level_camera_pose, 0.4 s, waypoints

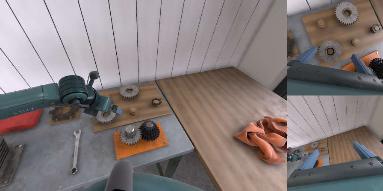R 339 68 267, -20 55 81, 98 4 21, 110. L -152 403 352, 14 88 45, 95 1 -31, 110. Base. Head -8 43. Camera 476, 0 68 73, 100 0 0
R585517317480555581598504521110 L462601338514588545595501469110 B500500500 E500500

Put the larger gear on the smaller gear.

L458604341512588546596501472110 E496499
